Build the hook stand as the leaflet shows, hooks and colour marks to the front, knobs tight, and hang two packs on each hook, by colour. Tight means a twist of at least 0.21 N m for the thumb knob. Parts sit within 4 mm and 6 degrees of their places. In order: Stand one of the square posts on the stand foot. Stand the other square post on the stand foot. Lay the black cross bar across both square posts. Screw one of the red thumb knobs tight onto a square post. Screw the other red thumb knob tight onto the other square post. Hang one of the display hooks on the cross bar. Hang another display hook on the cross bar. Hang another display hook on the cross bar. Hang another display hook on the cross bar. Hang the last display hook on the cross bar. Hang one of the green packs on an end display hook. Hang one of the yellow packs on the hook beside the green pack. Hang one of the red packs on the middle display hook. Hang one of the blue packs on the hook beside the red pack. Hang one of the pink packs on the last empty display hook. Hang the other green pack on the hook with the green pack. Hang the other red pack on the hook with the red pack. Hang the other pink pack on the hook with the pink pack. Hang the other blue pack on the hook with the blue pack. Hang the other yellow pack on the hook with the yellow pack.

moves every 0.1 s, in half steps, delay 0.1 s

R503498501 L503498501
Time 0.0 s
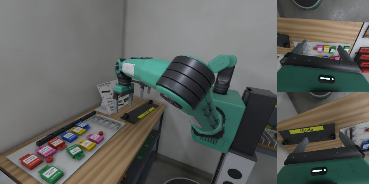C518 R524589506501600500448500414110e596547563 L489574404500600500448500414110e531514321

R514500501506500499500
R531500500515502498500
R548498501526504496500
R563496504532504495500e514446489
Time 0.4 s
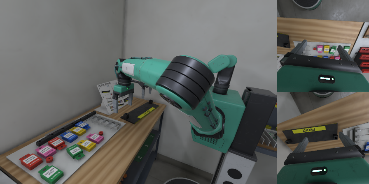C518 R528589506502600508448508415110e597546563 L489574404501600500448500414110e531514321

R573490509534504494500e526416482
R579484515534504494500e537404475
R587480520535504493500e543396467
R590474525535506493500e549398461
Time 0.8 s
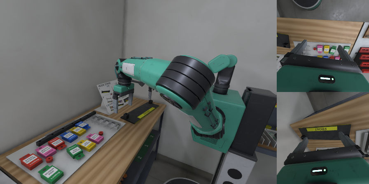C518 R546587509507593536446534423110e605524557 L489574404501600500448500414110e531514321

R592466528534506494500e557402459
R597462532533504492500e563410457
R599460536533504492500e571418455
R598458539531504493500e572438468
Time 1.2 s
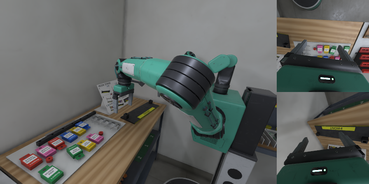C518 R566579517512580559445555437110e620504549 L489574404501600500448500414110e531514321

R597454540529504494500e569462486
R593454542527504495500e569476498
R589456542525504494500e571484501
R584456538523504495500
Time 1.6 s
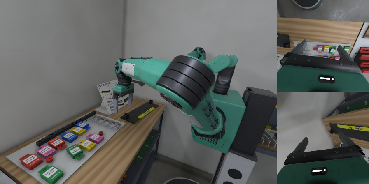C518 R583571525516567572446567449110e632498547 L489574404501600500448500414110e531514321

R568462531519504496500
R548472522514502496500
R526484512508502498500
hold
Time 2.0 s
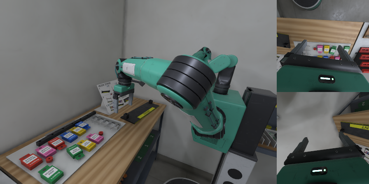C518 R596564532519557580446574460110e647497549 L489574404501600500448500414110e531514321

hold
hold
hold
hold
hold
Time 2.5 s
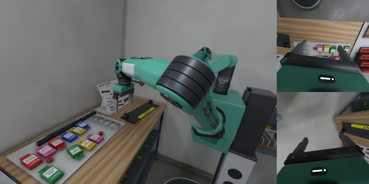C518 R596564532519557580446574460110e647496549 L489574404501600500448500414110e531514321

R505498501
hold
hold
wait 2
R504492500e500490496 L503492501e499492503
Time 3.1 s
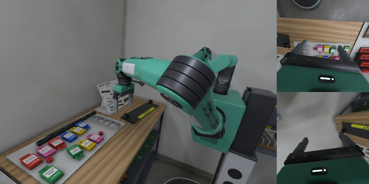C518 R596563532519557580446574460110e647497549 L489574404501600500448500414110e531514321

R504482500e500480496 L504480500e499482503
R503472498e497470499 L504468500e499470503
R503462501e497464502 L504460500e498462504
R503452501e499460503 L502452499e498456504
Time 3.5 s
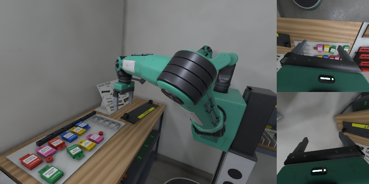C518 R596559532519557580446574460110e648490548 L489569404501600500448500414110e531508321

R503446501e503458501 L502444499e500454504
R503450501e502458499 L503448501e500454504
R504456500e498460501 L503456501e498458504
R504458500e496460500 L503460501e498460504
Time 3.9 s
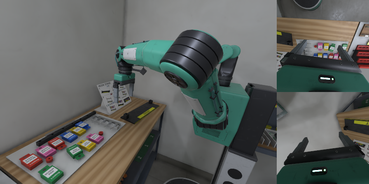C518 R596549532519557580446574460110e648483548 L489560404501600500448500414110e531501321

R502458499e496460500 L503458501e498458504
R502460499e496460500 L503458501e498458504
R504460500e497460499 L503458501e499460503
R504460500e498460501 L504460500e498460501
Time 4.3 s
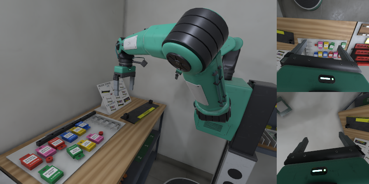C518 R596539532519557580446574460110e648472548 L489550404501600500448500414110e531490321

R503460501e497460502 L504458500e499458503
R503458501e497460502 L502456499e498458504
R503458501e497460502 L502456499e498458504
R503458501e498460501 L503456501e498458504
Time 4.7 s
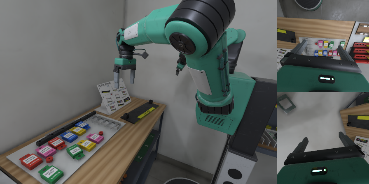C518 R596530532519557580446574460110e648463549 L489541404501600500448500414110e531481321

R504460500e496460500 L503460501e498458504
R504458500e496460500 L504458500e498458504
R503458501e496458500 L504458500e498458504
R503458501e496458500 L503458501e498458504
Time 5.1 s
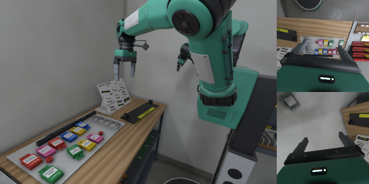C518 R596522532519557580446574460110e648456549 L489533404501600500448500414110e531474321

R504464500e494460501 L503464501e497460502
R503474498e489464502 L504472500e497466502
R502484499e491480501 L503484498e497478502
R503494501 L502494499e498494504
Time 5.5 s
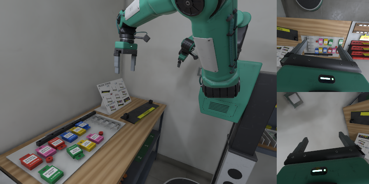C518 R596515532519557580446574460110e647448548 L489525404501600500448500414110e531465321

hold
hold
hold
L504496500
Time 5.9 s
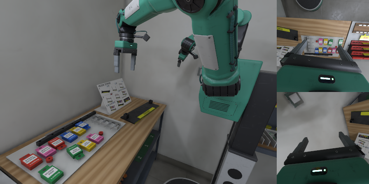C518 R596514532519557580446574460110e647447549 L489525404501600500448500414110e531465321

B501500496
B505501483
B510501465
B514502452
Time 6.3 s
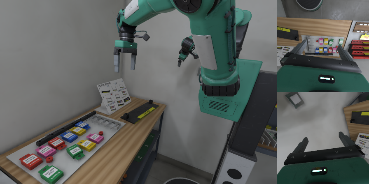C518 R599514533522557579445574462110e652447549 L487525409500600500445500416110e524465328

B515502448
B513501454
B509500467
B504501484
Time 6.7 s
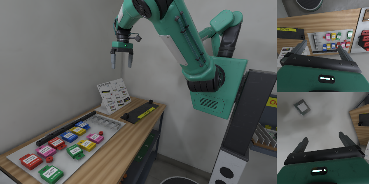C518 R609515542533557575440574470110e664447548 L481525435501600499434500425110e507465346

B503502485
B507503471
B512504455
B514504448
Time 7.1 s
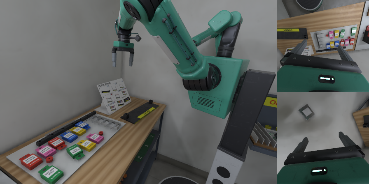C518 R616514541537557573438574474110e668447546 L481524441500600500430500429110e502465352

B513504451
B510503464
B505501482
B503501487
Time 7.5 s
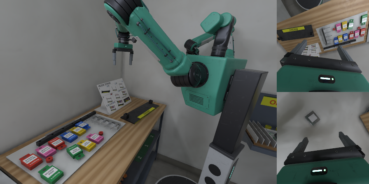C518 R625515547547557567436574482110e679447543 L478526467501600499421500439110e488465373

B505504475
B510506458
B513507449
B513506450
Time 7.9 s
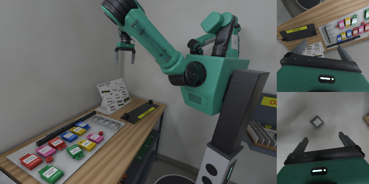C518 R634514545553557563434574489110e688447537 L480525480500600500415500447110e478465392

B510505460
B506503478
B503502487
B504503479
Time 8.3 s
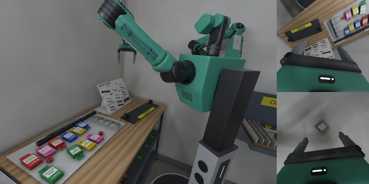C518 R642514547559557556433574495110e694447533 L482525498500600499410500456110e472465405

B507507462
B510509450
B511509448
B510508456
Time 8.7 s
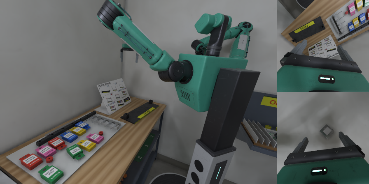C518 R651514544566557549433574503110e702447524 L487525514501600500406500467110e465465427

B507505472
hold
hold
hold
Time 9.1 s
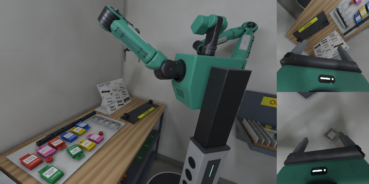C518 R656514544569557544433574508110e705447520 L490525525500600499404500474110e463465435

hold
hold
hold
hold
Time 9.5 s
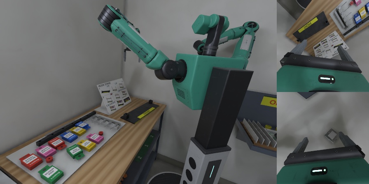C518 R656514543569557544433574508110e705447520 L490525524500600500404500473110e464465435

hold
R504498495
E513502
E540506
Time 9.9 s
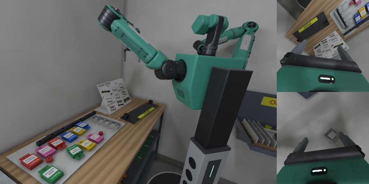C518 R656514543569557544433574508110e705447520 L490525524500600500404500473110e463465435

E574511
E605515
E623518
E626519
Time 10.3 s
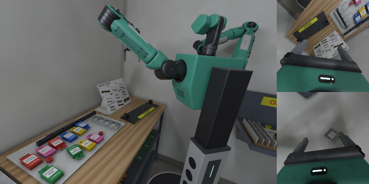C518 R656514543569557544433574508110e705447520 L490525525500600499404500473110e463465435

E611517
E582512
hold
hold
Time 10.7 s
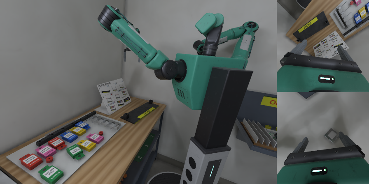C518 R656514543569557544433574508110e705447520 L490525524500600500404500473110e463465435

hold
hold
hold
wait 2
L496514493500500500494
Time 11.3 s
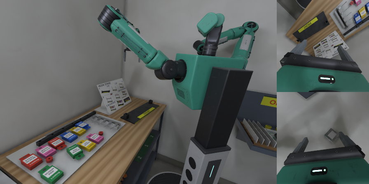C518 R656514543569557544433574508110e705447520 L490525524500600500404500473110e463465435

L490534485500498500481
L483558475
L474576468499496498485
L470588464496494497500
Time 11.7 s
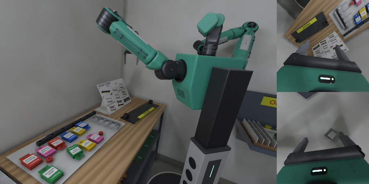C518 R656514543569557544433574508110e705447520 L488532522500600499404500473091e461469433

L471594461496492497485
L473594462496490497500
L473592462496488497485
L473594462494486497500
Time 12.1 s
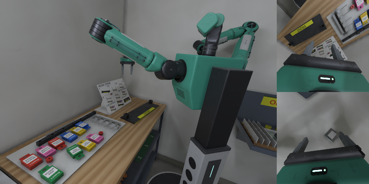C518 R656514543569557544433574508110e705447520 L481556513504600497406502466051e452486426

L474594464494484497487
L474594464493482495500
L474592464492480493500
L476592463492478493500e486568478
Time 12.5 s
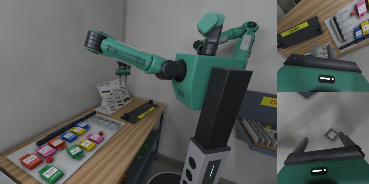C518 R656514543569557544433574508110e705447520 L475574506508599493410504456032e449497422

L478594462490476494500
L478596462490474494500
L478594462489474492500
L479592464488472490500
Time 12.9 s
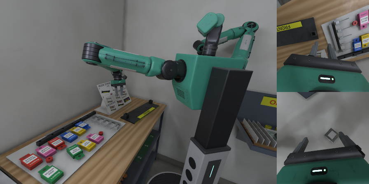C518 R656514543569557544433574508110e705447520 L469598497517598487422505438032e447513418

L478594462488468490500
L478596462488466490500
L480594463485466490500
L483588464485466490500
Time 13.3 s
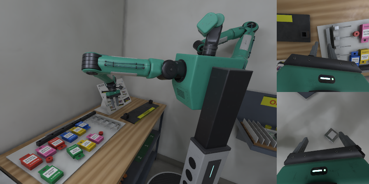C518 R656514543569557544433574508110e705447520 L464620489528594483439504421032e447530414

L485580467486466491500
L490560476490474494500
L494538485493484495500
L497516490496492497500
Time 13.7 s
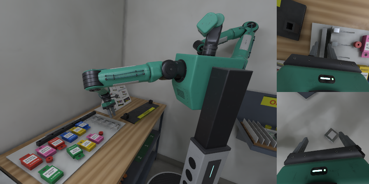C518 R656514543569557544433574508110e705447520 L461636483539590482458500409032e450544411

hold
L502496499
hold
L502498499
